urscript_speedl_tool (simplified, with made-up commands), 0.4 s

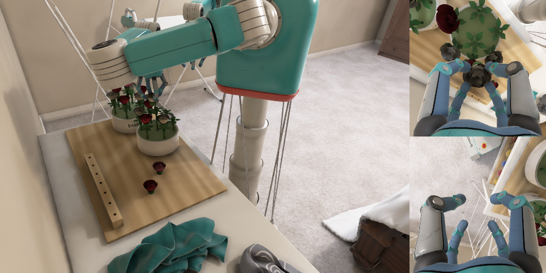R -38 455 1182, 0 100 0, -99 0 -11, 54, tips 0 -33 123, 34 0 123, 0 34 123, -33 0 123. L -170 464 902, 0 100 0, 89 0 46, 35, tips 0 24 122, 23 0 122, 0 -25 122, -25 0 122. Base. Camera 723, 2 58 82, 100 -4 0

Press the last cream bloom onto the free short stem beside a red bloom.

right: speedl(in_tool([0.000, 0.000, 0.000, 0.00, 0.00, 0.00]), a=5)
right: rq_move(146)
right: set_thumb([0.000, 0.000, 0.000])
right: set_index([0.000, 0.000, 0.000])
right: set_middle([0.000, 0.000, 0.000])
right: set_ring([0.000, 0.000, 0.000])
left: speedl(in_tool([0.134, 0.150, 0.061, 0.00, -0.01, -0.21]), a=5)
left: rq_move(213)
left: set_thumb([0.000, 0.000, 0.000])
left: set_index([0.000, 0.000, 0.000])
left: set_middle([0.000, 0.000, 0.000])
left: set_ring([0.000, 0.000, 0.000])
set_base([0.000, 0.000, 0.000])
